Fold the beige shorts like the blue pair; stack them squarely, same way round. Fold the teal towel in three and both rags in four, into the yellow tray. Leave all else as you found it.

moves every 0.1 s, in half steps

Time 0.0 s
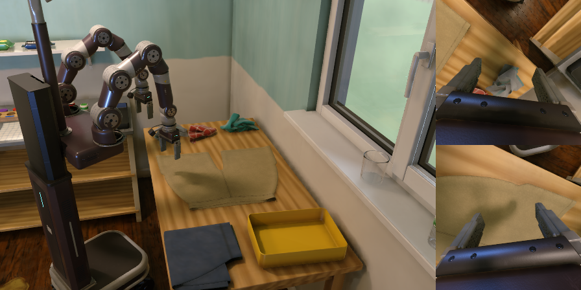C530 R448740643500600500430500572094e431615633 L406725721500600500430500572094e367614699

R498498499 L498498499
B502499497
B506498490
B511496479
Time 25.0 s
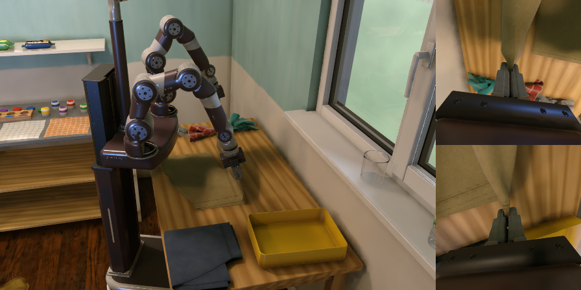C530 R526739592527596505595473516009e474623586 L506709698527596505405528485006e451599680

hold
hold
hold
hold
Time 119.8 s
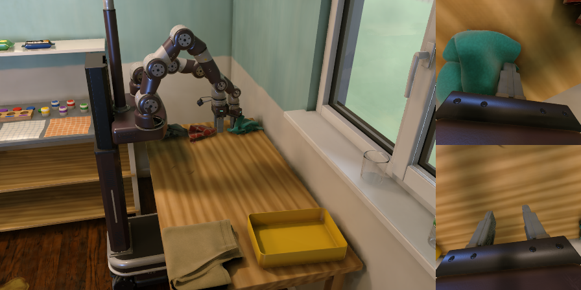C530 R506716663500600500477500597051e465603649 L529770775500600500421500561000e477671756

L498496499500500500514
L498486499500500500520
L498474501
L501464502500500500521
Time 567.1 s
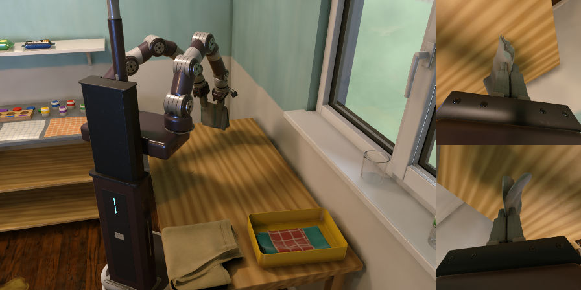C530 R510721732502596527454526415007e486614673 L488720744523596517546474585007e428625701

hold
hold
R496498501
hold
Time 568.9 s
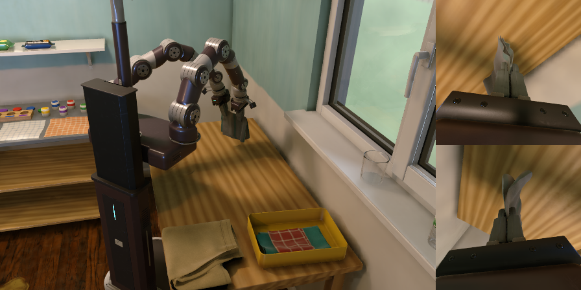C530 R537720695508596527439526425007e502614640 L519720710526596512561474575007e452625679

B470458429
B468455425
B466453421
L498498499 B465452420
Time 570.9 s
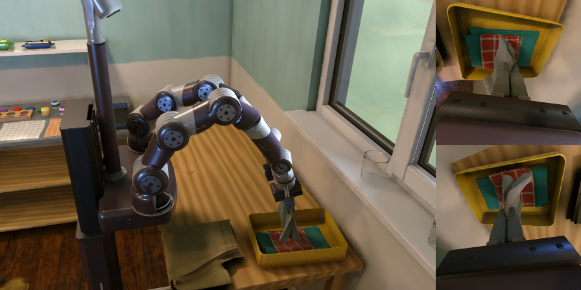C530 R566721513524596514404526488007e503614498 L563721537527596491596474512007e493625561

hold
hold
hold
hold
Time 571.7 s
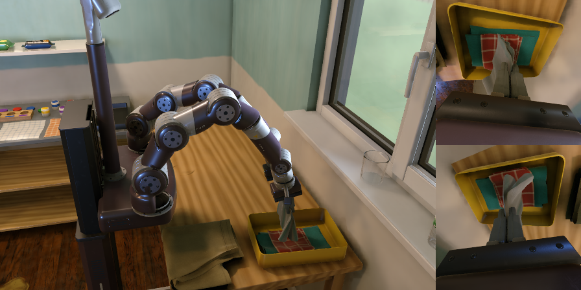C530 R566720513525596514404526488007e503614498 L563720537527596491596474512007e493625561

hold
hold
hold
hold
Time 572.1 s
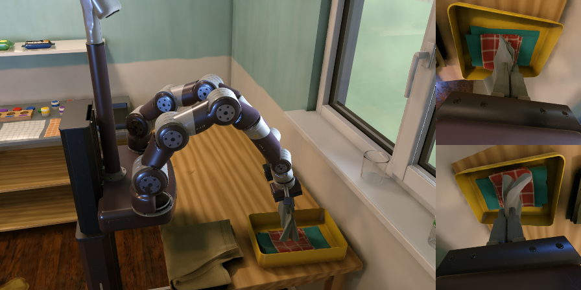C530 R566720513524596514404526488007e503614498 L563720537527596491596474512007e493625561

hold
hold
hold
hold
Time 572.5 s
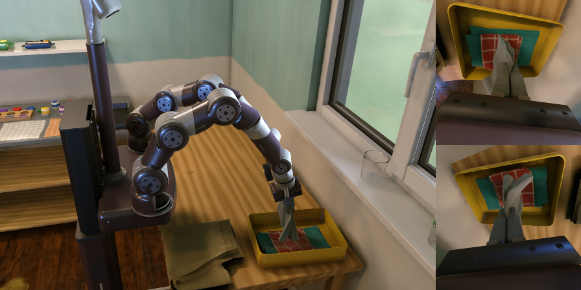C530 R566720513524596514404526488007e503614498 L563720537527596491596474512007e493625561

hold
hold
hold
hold
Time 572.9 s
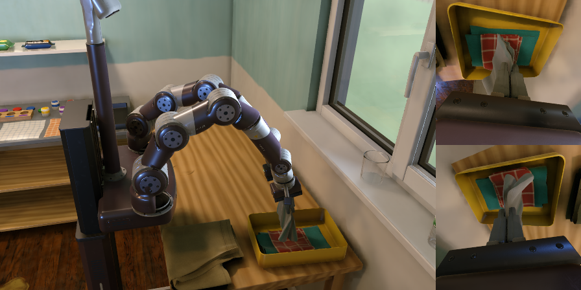C530 R566720513524596514404526488007e503614498 L563720537527596491596474512007e493625561

hold
hold
hold
hold
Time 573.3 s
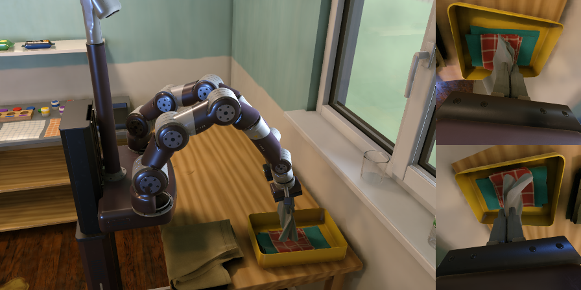C530 R566720513525596514404526488007e503614498 L563720537527596491596474512007e493625561

hold
hold
R502498501499500498500 L502498501499500498500
R509498502501500496500 L509498502501500496500
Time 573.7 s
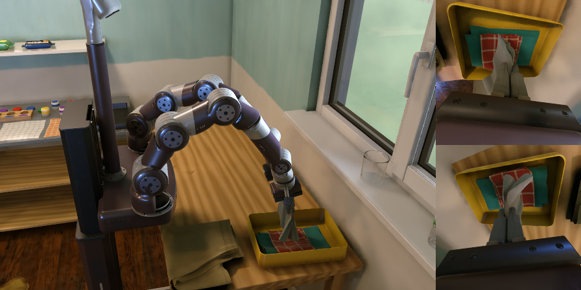C530 R566720513525596514404527488007e503614498 L563720537528596491596473512007e493625561

R518498503500500494500 L518498503502500493500
R522498504502500491500 L522498504502500491500
R526500505501500489500 L527500507501500489500
R531500506501500487500 L529500508502498487500
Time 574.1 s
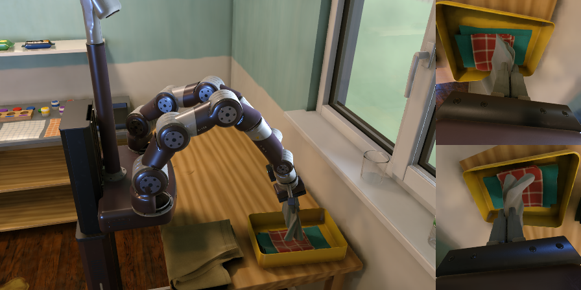C530 R571721514530594515406532488007e504616498 L568721538533594492594468511007e494627561

R531500506502500487500 L531500508502498487500
R531500506502502487500 L531502506502500487500
R530502504502502487500 L529502506502500487500
R528504504501500487500 L527502507502500487500
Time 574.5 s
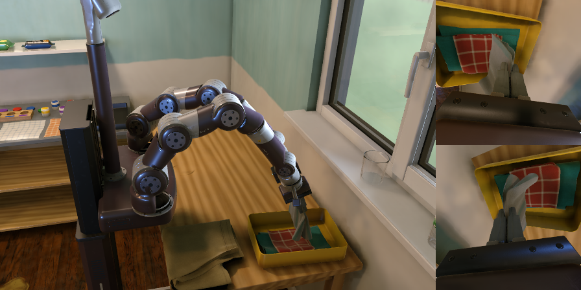C530 R578721516539591516409541489007e506619499 L575721540542591494590459511007e496630561

R528504504501500487500 L527504507501500487500
R530504504501500487500 L529506506501500487500
R530508504501500487500 L531508506503500489500
R530510504502500487500 L531510506503500489500
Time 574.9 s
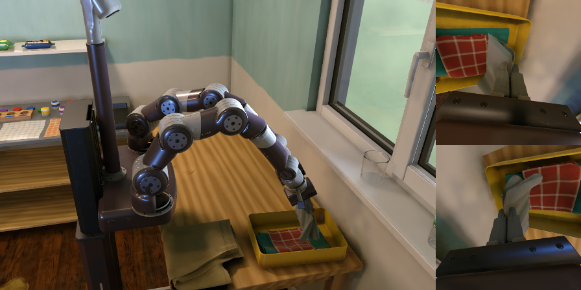C530 R584723517546587517413548489007e508624499 L581723541549587495587452511007e498635561

R528514503503500489500 L528514504501500489500
R525516501501500489500 L526516503501498489500
R521518502501502489500 L520518503501498489500
R515520502501502489500 L513520502501500489500
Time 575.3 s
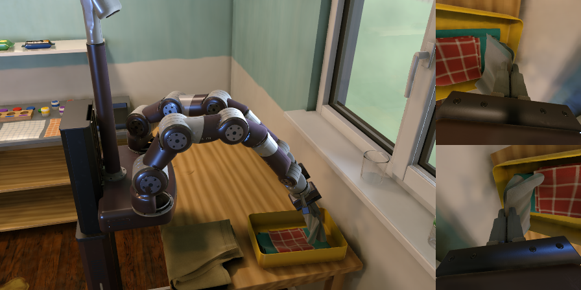C530 R591727517552583518417555489007e509631500 L587727542555584496583446511007e500641561

R506524500 L509524502
R502526499501500496500 L504528501501500496500
R500526500 L500526500
R496520499 L496520499
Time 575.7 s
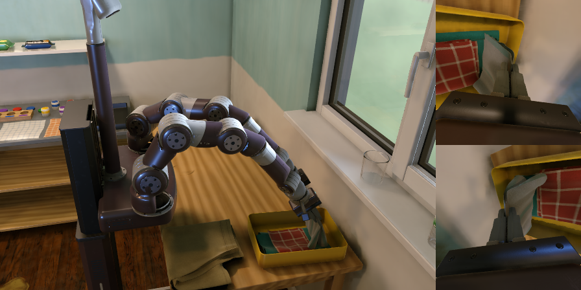C530 R593733518556581518419558490007e508639499 L590733542559581497581442510007e501646561

R482514497 L483516499
R472510496500500500500 L470512496
R465510495 L463508496500500500500
R463512494499500502500 L463508496499500502500
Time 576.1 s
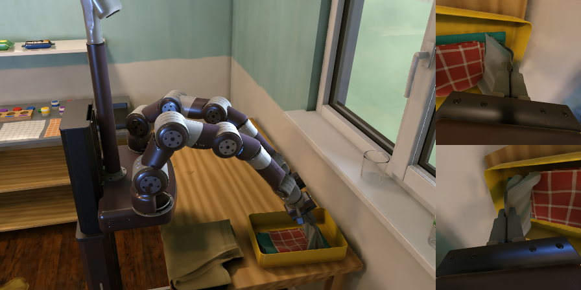C530 R588736517556581518419558490007e504642499 L585736541559581497581442510007e499646560

R467514495499500504500 L467512495499500504500
R470514496499500504500 L470514496
R472516496499500504500 L470516496499500504500
R472514496499500504500 L470516496499500504500
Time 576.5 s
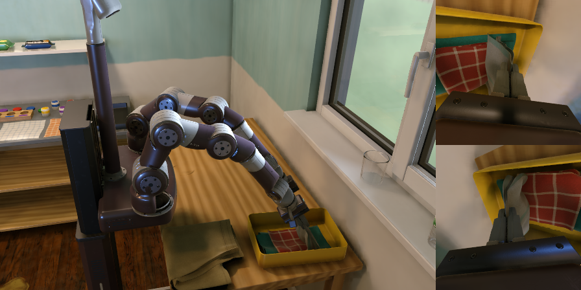C530 R581740516554583518418556490007e501643498 L578740540556582496582444510007e497645559

R472516496499500504500 L470518498499500504500
R472518496499500504500 L472518497499500504500
R472518496499500504500 L472518497500500506500
R472518496500500506500 L472518497
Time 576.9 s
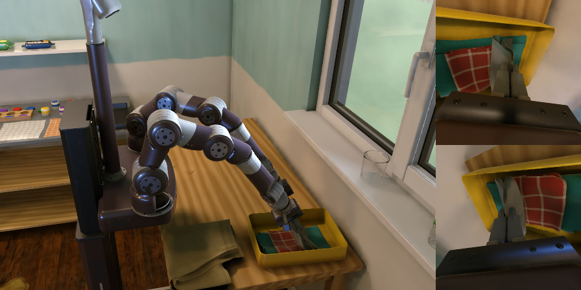C530 R576744515551584517416553490007e498644498 L573744540553584495584447511007e496646559

R474518497500500506500 L472520497499500504500
R474520497499500504500 L472518497500500506500
R474520497499500504500 L472520497500500506500
R474520497500500506500 L474520497499500504500
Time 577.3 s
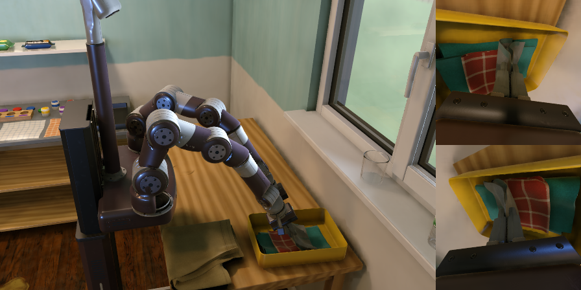C530 R570748515547586517414549489007e497646498 L567748539550586495586451511007e494647558

R476520496500500506500 L476520496499500504500
R476522496499500504500 L476520496500500506500
R476522496499500504500 L477522498500500506500
R478520496499500504500 L477522498500500506500
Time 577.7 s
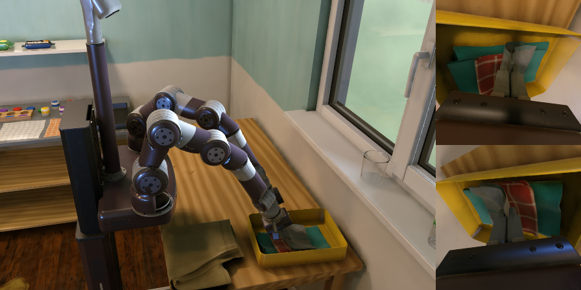C530 R566753514544588516412546489007e496648498 L563753538546588495588454511007e494649558

R480520497500500506500 L479522498499500504500
R483518499499500504500 L483520499499500504500
R487514498 L487514499
R491508498501500502500 L489508499
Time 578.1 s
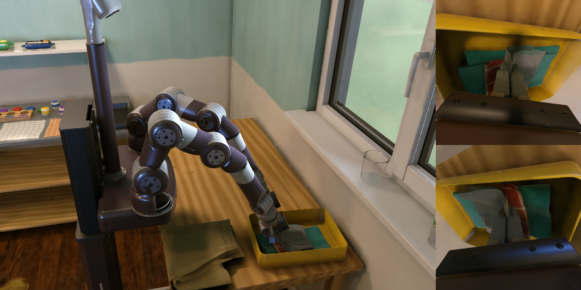C530 R562758514541590516410543489007e496650498 L559758538543590495590457511007e494651557

R494504500
R496500499
hold
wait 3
R499498498
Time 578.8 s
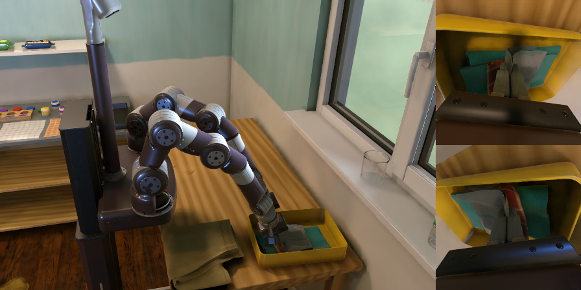C530 R562758514540590516410542489007e496650498 L559758538544590495590457511007e494651557

Re508496500
hold
L498500501
hold
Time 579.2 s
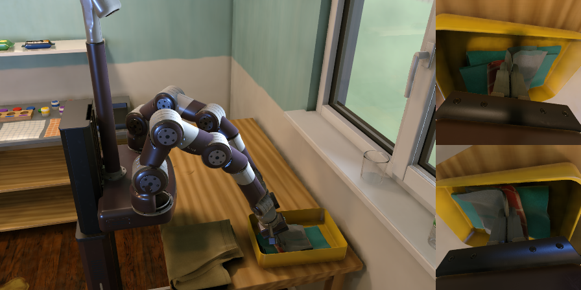C530 R562758514540590516410542489007e497650498 L559758538543590495590457511007e494651557

hold
hold
hold
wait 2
R496498499 L496502501501500502500
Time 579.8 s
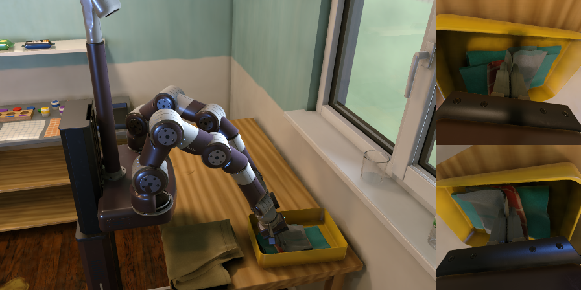C530 R562758514540590516410542489007e497650498 L559758538543590495590457511007e494651557

R494498500498500501514 L494506502499500502506
R494498502498500501507 L494506502
L496502501501500502505
R494498500501500502500 L496500499501500502500
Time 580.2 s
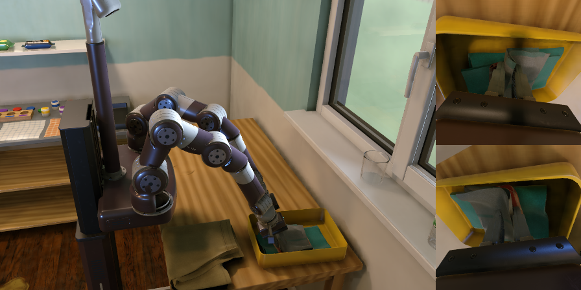C530 R561758514540590516410542489021e497649498 L558760538542591494591459511018e495651557

R493498498 L493498498
R491498498499500504508 L491498498499500502500
R489498499 L489498499499500504500
R487498499499500504500 L485500500499500504500
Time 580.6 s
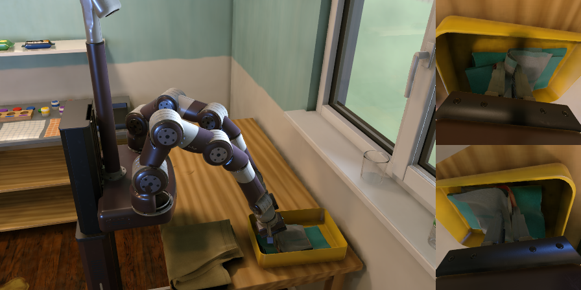C530 R559758513538591515409539489019e498648498 L556760538540592494591461512018e496650556

R485498498499500504500 L483500499499500504500
R478500496500500506500 L479500498500500506500
R476500496500500506500 L476500496500500506500
R476500496498500507500 L474500497500500506500
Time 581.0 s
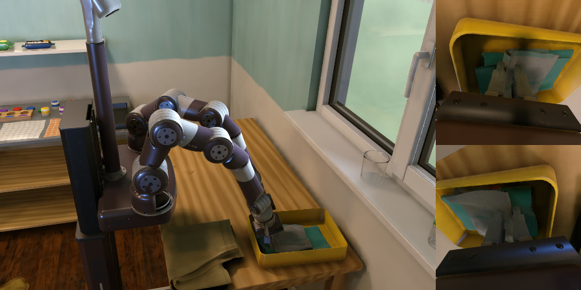C530 R555759513533593515407535488019e499646498 L552760537536593494593465512018e497648555

R474498497498498507500 L474500497498500507500
R477498498500498506500 L477500498500500506500
R480496497500500506500 L479496498500500506500
R483490499 L482488497
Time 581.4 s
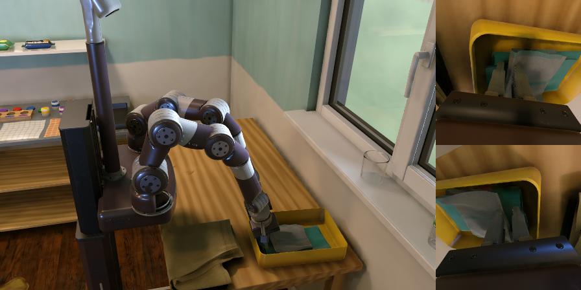C530 R551758512529595514406531488019e500643498 L548760537531595493595470512018e498645554

R487482499499500504504 L487480499499500504504
R489472499500500506500 L490468501499500504500
R494462500499500504508 L492458500499500504508
R498448501 L496444499
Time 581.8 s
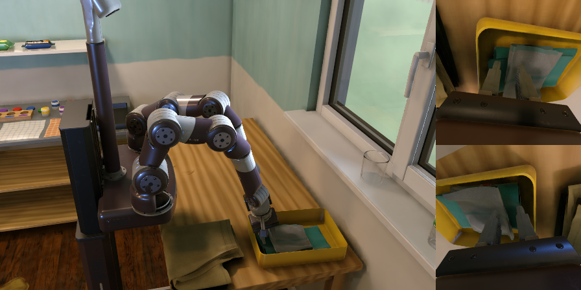C530 R549751512526596514405528488031e501636499 L547752537529596492595472512030e498638555

R502438501501500502510 L500436500501500502510
R507436502 L504432501
R511438501500500500505 L511432501500500500505
R511446503 L513442502
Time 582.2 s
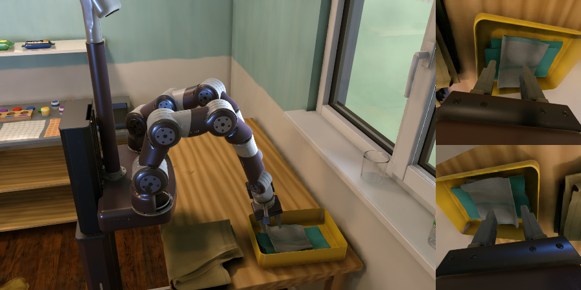C530 R551738512526595514405528488046e501623499 L548738537529596492595472512045e494628557

R511458503 L513456502
R506476500 L506476500
R502492499
hold
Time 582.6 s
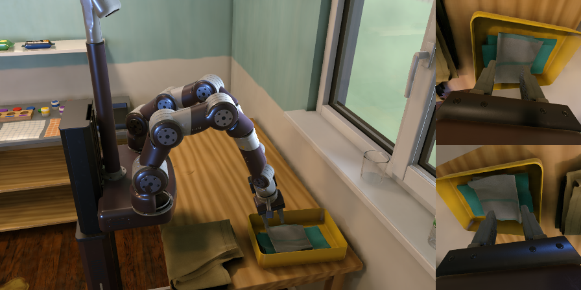C530 R553734513526596514405528488046e501618499 L550733537528596492595473512045e492624558

hold
R496492499501500502504 L495494505500500500504
R491486498501500502512 L491488511501500502513
R489478497 L486478516
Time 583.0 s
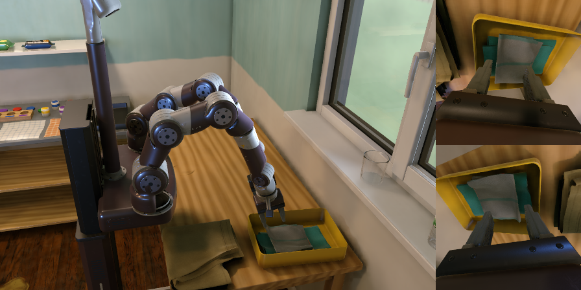C530 R552732512525596514404527488058e501617499 L549732539528596493596473512058e492623559

R484472496499500502512 L481472522501500504512
R482466495 L479466527
R482464495499500504512 L475464530501500504511
R481462493499500504500 L474462532502500506500
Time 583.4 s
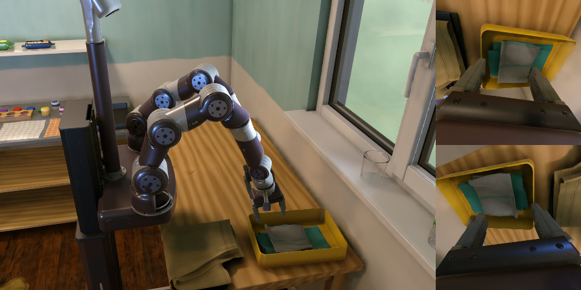C530 R549724511523596513404524488082e497611498 L544725545525597493596476512081e488616562

R479462493499500504508 L476462532502500506509
R482466495499500504500 L477466527
R484472496499500504505 L480470524501500504504
R489478497 L485476519
